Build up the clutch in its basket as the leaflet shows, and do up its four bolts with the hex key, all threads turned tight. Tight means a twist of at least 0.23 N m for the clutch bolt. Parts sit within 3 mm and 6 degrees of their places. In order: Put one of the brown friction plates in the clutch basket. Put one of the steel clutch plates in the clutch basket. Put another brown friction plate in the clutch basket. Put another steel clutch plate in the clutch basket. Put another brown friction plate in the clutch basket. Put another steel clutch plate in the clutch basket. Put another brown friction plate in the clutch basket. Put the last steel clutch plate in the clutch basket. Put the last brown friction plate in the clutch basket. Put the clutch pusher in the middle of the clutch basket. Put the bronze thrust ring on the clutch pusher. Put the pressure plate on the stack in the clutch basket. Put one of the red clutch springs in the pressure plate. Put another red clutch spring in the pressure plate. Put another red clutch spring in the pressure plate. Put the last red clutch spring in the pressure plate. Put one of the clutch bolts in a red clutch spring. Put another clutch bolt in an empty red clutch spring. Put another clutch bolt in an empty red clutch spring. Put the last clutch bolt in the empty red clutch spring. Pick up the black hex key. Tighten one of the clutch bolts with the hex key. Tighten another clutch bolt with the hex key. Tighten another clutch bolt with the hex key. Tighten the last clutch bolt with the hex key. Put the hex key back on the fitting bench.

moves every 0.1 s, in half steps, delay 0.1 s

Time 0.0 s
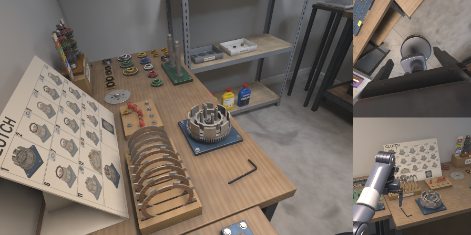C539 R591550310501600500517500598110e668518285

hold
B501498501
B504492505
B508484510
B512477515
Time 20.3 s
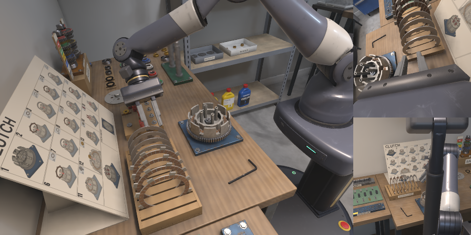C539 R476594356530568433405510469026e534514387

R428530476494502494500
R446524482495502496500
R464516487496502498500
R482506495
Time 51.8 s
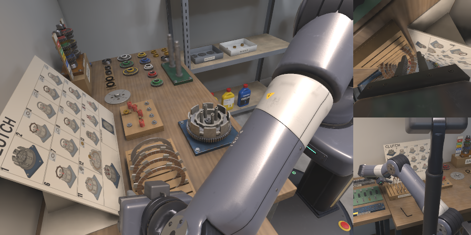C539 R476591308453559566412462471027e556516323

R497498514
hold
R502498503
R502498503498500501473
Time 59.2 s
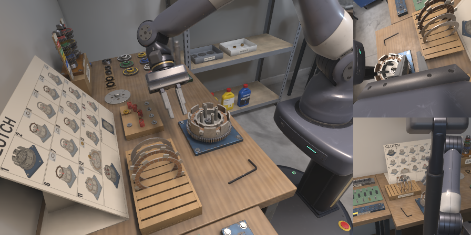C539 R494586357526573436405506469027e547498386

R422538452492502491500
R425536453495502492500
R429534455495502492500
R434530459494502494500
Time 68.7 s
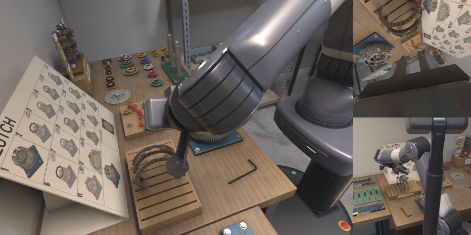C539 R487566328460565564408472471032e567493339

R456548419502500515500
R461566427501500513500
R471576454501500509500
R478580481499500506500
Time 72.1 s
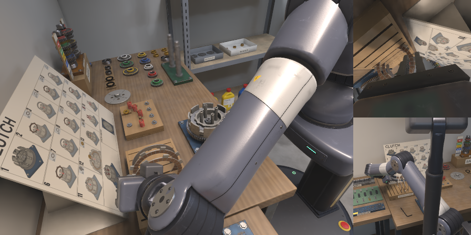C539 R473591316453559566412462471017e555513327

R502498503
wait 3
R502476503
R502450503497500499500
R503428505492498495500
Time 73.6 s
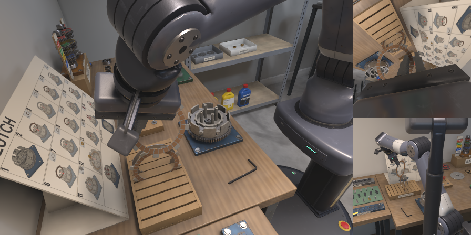C539 R478556321467590529407473477016e568487351

R534500547463492478500
R538522556463492478500
R542538563463492478500
R544546567463492478500
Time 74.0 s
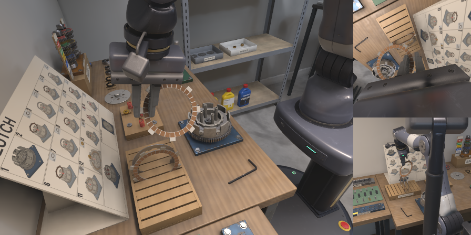C539 R485558331481598501404482477016e573480364

R545548568463492478500
R545550568463492478500
R545548568463492478500
R547548567463490478500
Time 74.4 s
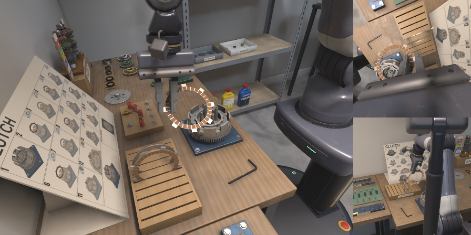C539 R495569345497596472403490476016e573479375

R545548568463490478500
R544544567463492478500
R542544563466492479500
R533546548476492484500
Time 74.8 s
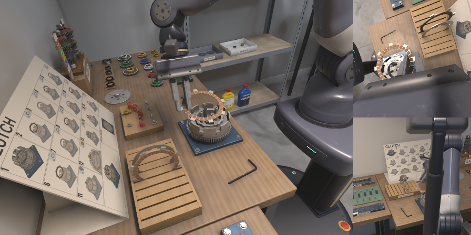C539 R504579360514583446404498472016e565483385

R521548529485496491500
R510544512
R503538505
R502522499
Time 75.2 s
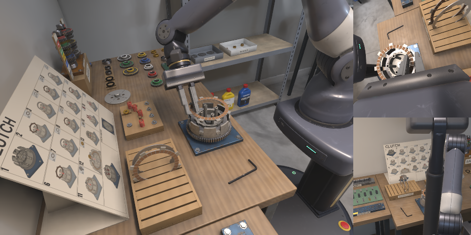C539 R508589366520576439405501469016e558488390

hold
hold
R501498502
hold
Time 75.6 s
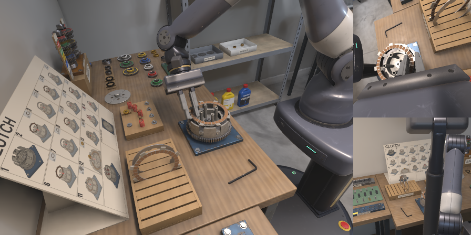C539 R508591365520577439405501469016e558489390

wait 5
R502500499
R501500497
hold
hold
hold
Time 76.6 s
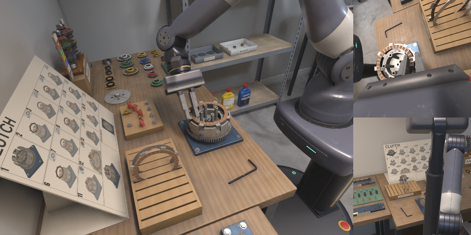C539 R508591365520577439405501469016e558489389

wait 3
R503500501499498498500
R503502501
R501506502
R500508500
R500506500
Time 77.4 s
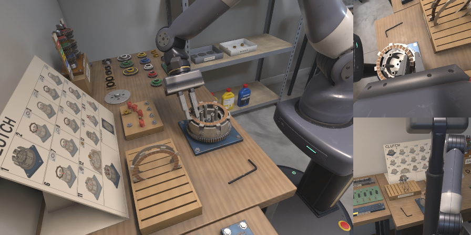C539 R508592365521576439405501468016e556490390

R503506501
R503504501
hold
R500500500500500500510
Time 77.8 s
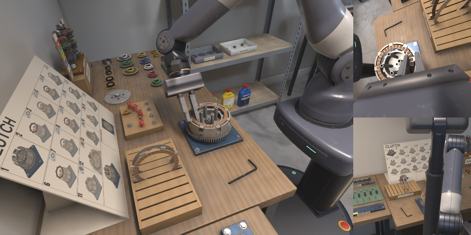C539 R508594365521576439405501468016e556490390

R500498500500500500505
hold
R503498501
R503500501
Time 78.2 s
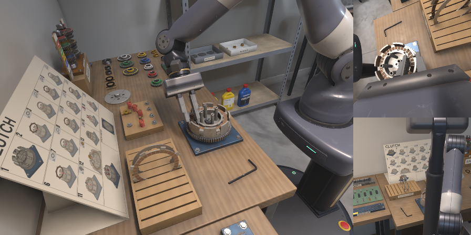C539 R508594365521576439405501468021e556490390

hold
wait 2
R503478501
R498458497500500500505
R480456484497500499500
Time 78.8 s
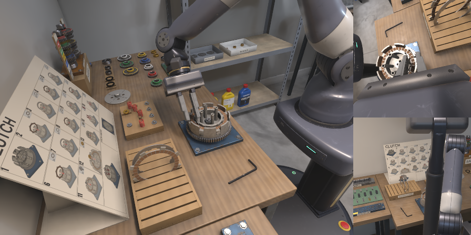C539 R508589365521576439405501468022e558488389

R458466467495500496500
R439484451495500492500
R427504440494502490500
R424522439494502490500
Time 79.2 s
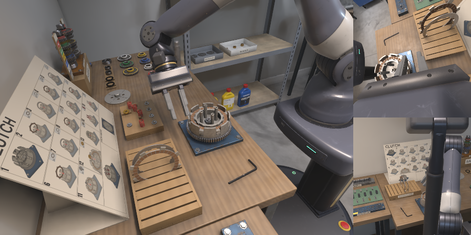C539 R495586355525573436405505469026e550495386

R429530443492502491500
R430536445492502491500
R430538445493502493500
R434536447494502494500
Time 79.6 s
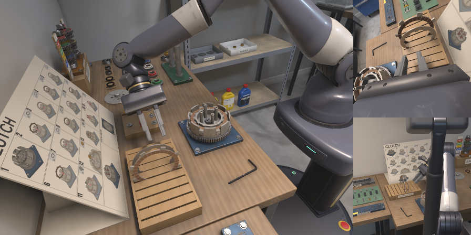C539 R479593343530568433406511469026e536511381

R441532452494502494500
R457524466495502496500
R471516476498502497500
R485506488
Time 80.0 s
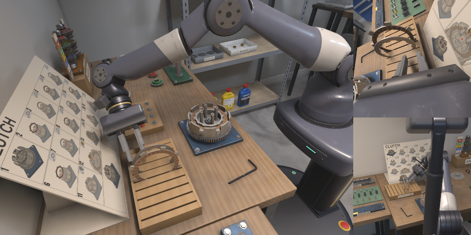C539 R469599335532565431406514469026e528526377

R495502496497500499500
hold
hold
R503498501
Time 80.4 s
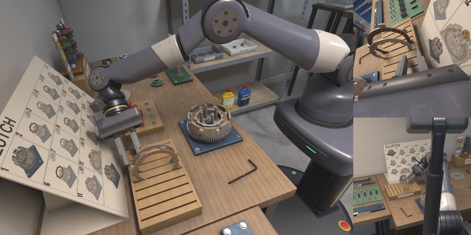C539 R469600334532564430406514469026e527527377

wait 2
R507500489500500500495
R511500476
R511500472
R509498478
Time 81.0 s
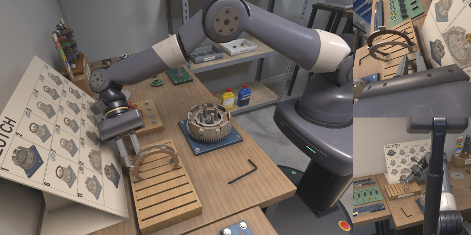C539 R470600331532564430406514469021e528526375

R506498487
hold
hold
R501498502500500500478
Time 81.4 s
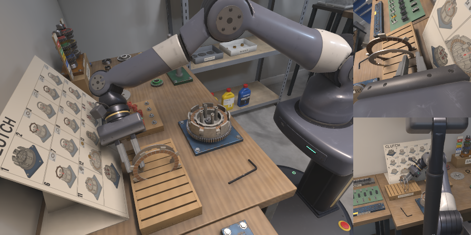C539 R471600328532564430406514469021e528525374

hold
hold
hold
hold
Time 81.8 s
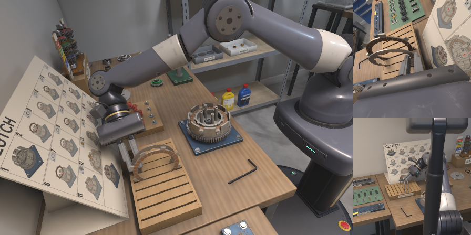C539 R470600328532564430406514469012e528526374

hold
R503474501
R504448502501500502500
R512430511510500505500
R523422521521500511500
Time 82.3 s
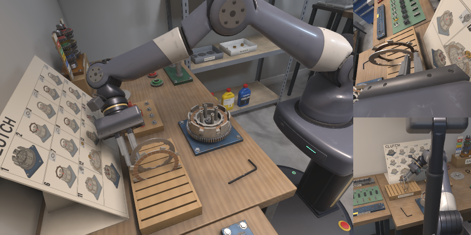C539 R471591329531566432406513470012e531519374

R534420531531500516500
R538428538539500518500
R541442543543498520500
R541458543543498520500
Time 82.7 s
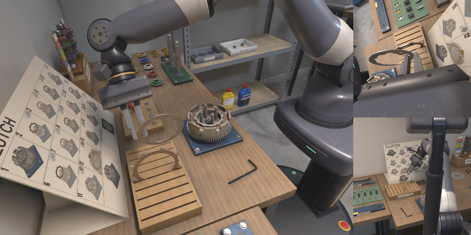C539 R479576337521585453404508472012e546498373

R541474543542500518500
R539484544543500520500
R538496542543498520500
R539504544542498518500
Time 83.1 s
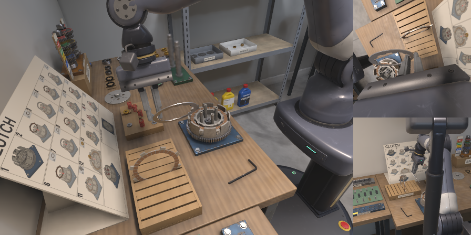C539 R487572346507598483404502473012e562486370

R539510544542500518500
R539514544542500518500
R538516542543500520500
R539516544543500520500
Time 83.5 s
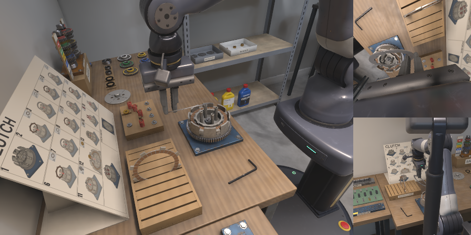C539 R495576355493599514404497473012e573480368

R539514544542500518500
R539514544542500518500
R538514542543500520500
R537516540542500518500
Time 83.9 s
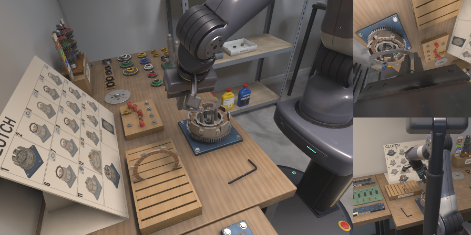C539 R504579364479587544405492471012e579477365

R529528531530500514500
R518540522520500509500
R510546512510500505500
R505542504
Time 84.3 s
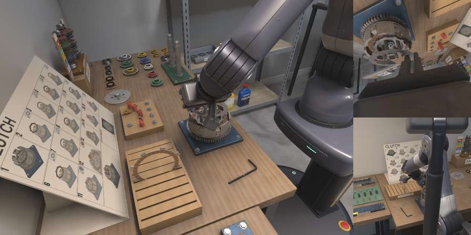C539 R508587369472576558406489469012e576480361

R501524502
hold
hold
hold
hold
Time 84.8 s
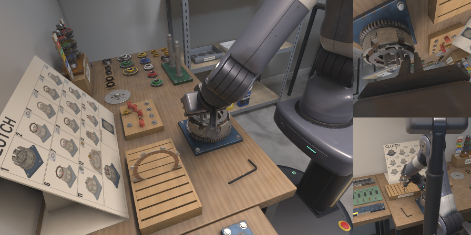C539 R508590369472576558406489469012e574481360

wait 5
R502504499503500501500
R503510498506500501500
R504512500
R504510502
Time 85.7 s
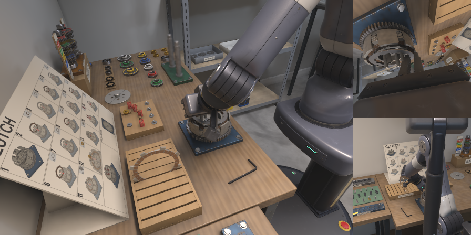C539 R508591369472575560406489469012e572482358

R501508502
hold
R498502501
hold
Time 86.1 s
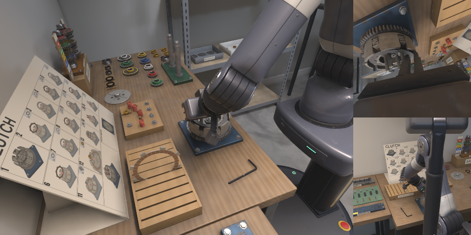C539 R508593369472575560406489469012e571482358

R497500499
R497500499502500499500
R497502499501500497500
R497502499501500497500
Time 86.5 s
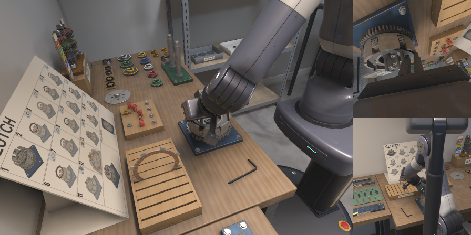C539 R508593369473574561405491469012e570483358

hold
R497500499500498500510
R497500499498498501507
hold
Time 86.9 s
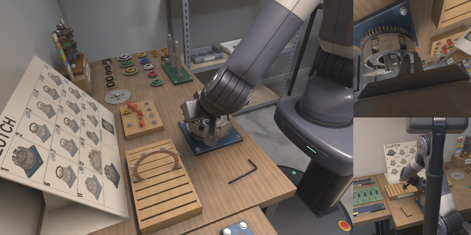C539 R508594369473575561405492468019e570483357

hold
hold
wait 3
R501478502
R498456497500502500513
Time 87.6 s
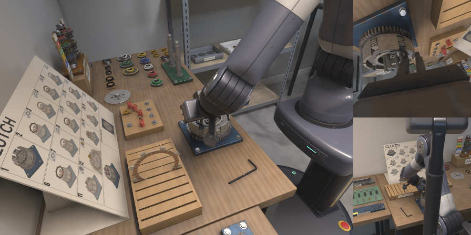C539 R508592369473575561406492468019e571482358

R485444476500502504500
R470446453501500509500
R459450431501500513500
R452454419502502515500
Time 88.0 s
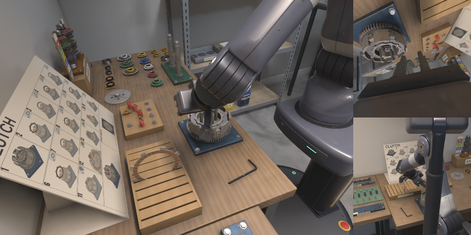C539 R502581359469573561406487469032e574482356

R446456411502502515500
R446458411502502515500
R446460414503502517500
R446468414502502518500
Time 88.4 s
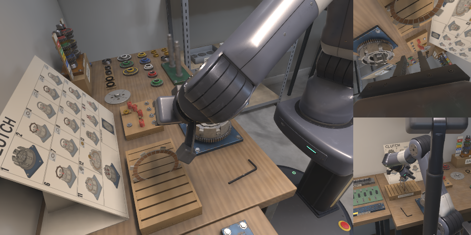C539 R490572339462567564407477470032e569488347

R448490414501502516500
R450514416502500515500
R451538422502500515500
R457554435501500513500
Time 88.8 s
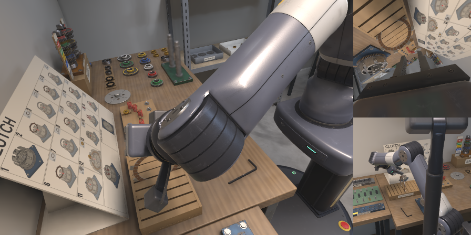C539 R479574321456562565410467471032e561500334

R467566459501500509500
R479570485500500507500
R489560505
R496542509
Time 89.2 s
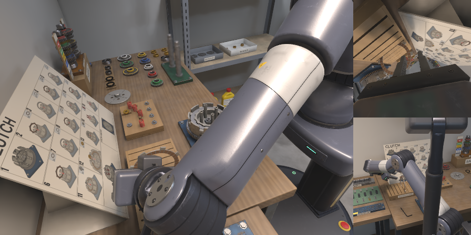C539 R473588316453559566412462471032e556512327

R500522507
hold
hold
hold
hold
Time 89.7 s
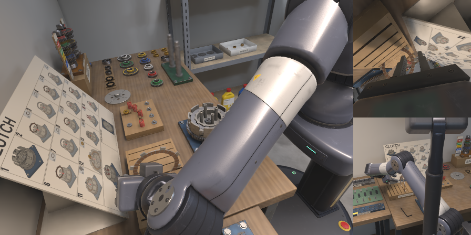C539 R473591316453559566412462471032e555513327

hold
R502496506
hold
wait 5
R497500514500500500495
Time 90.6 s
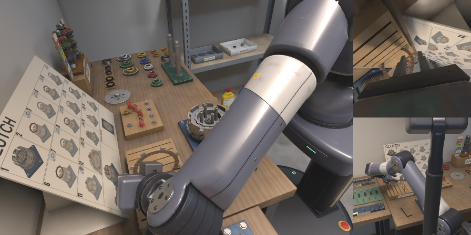C539 R473591317453559566412462471032e555513327

R494502525
R492500529
R493498523
R497498514
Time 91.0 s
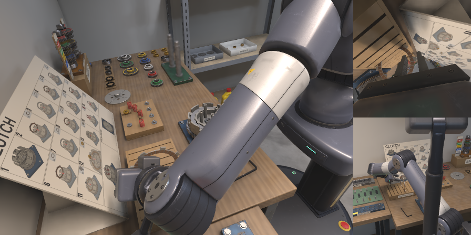C539 R471591321453559566412462471027e554511330

hold
R502498503
R502498503500500500473
hold
hold
